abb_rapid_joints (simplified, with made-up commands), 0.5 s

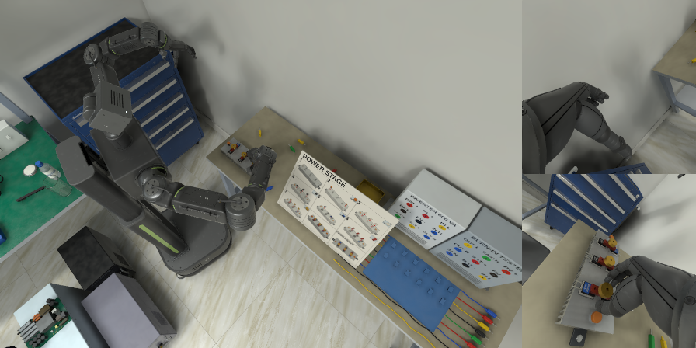R joints 103 57 -119 105 124 -46 -58, 465 -184 71, 0 -2 -100, 7 100 -2, 34, tips 13 16 104, 17 63 105, 3 63 105, -10 63 102, -23 65 92. L joints 147 78 -117 119 90 -81 40, 448 330 313, 0 0 -100, -100 0 0, 81, tips 13 10 103, 18 -89 104, 3 -90 105, -11 -90 102, -24 -88 86. Torso joints 675. Base. Camera 173 -792 1211, 22 42 -88, 82 -57 -7
T_ROB_R: MoveAbsJ [103.4,57.3,-119.3,105.0,124.3,-46.5,-57.6], v10, fine, tool0;
T_ROB_R: g_MoveTo 33.8;
T_ROB_R: Set_thumb [12.9,16.4,104.0];
T_ROB_R: Set_index [17.5,62.6,105.1];
T_ROB_R: Set_middle [3.0,63.1,105.2];
T_ROB_R: Set_ring [-10.5,63.3,102.0];
T_ROB_R: Set_little [-23.1,65.1,92.0];
T_ROB_L: MoveAbsJ [146.8,78.0,-117.5,118.8,89.7,-80.9,39.9], v10, fine, tool0;
T_ROB_L: g_MoveTo 80.6;
T_ROB_L: Set_thumb [12.6,10.4,103.3];
T_ROB_L: Set_index [17.7,-89.1,104.2];
T_ROB_L: Set_middle [3.4,-89.5,105.2];
T_ROB_L: Set_ring [-10.5,-90.1,102.1];
T_ROB_L: Set_little [-23.7,-87.9,85.7];
Set_torso [675.5];
Set_base [0.0,0.0,0.0];

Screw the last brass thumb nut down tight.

T_ROB_R: MoveAbsJ [102.2,36.2,-122.3,82.3,138.9,-83.1,-119.7], v200, fine, tool0;
T_ROB_R: g_MoveTo 32.0;
T_ROB_R: Set_thumb [12.9,18.3,104.0];
T_ROB_R: Set_index [17.5,60.6,105.0];
T_ROB_R: Set_middle [3.0,60.6,105.2];
T_ROB_R: Set_ring [-10.5,60.8,102.0];
T_ROB_R: Set_little [-23.1,63.1,92.0];
T_ROB_L: MoveAbsJ [146.8,78.2,-117.5,118.9,89.7,-81.0,39.8], v10, fine, tool0;
